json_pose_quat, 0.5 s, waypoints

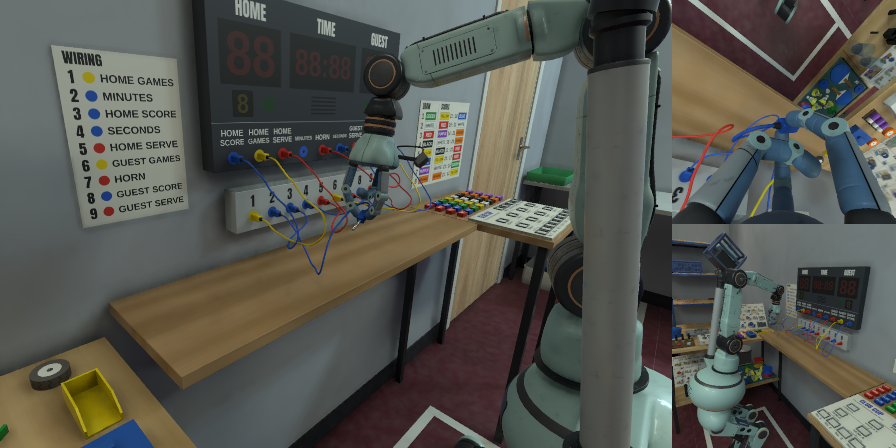R 331 143 1053, -1 16 -99, -13 98 16, 21, tips 0 28 101, 12 4 145, -14 5 147. Base. Camera -92 719 1262, 62 -72 -32, -74 -67 5
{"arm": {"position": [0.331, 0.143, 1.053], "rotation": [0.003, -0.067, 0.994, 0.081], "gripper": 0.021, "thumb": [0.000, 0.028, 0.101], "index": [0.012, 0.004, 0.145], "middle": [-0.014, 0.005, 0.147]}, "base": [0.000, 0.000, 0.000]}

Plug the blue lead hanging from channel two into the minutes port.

{"arm": {"position": [0.389, 0.116, 1.142], "rotation": [0.046, 0.188, 0.955, 0.223], "gripper": 0.006, "index": [0.001, 0.003, 0.140], "middle": [-0.002, 0.003, 0.141]}}
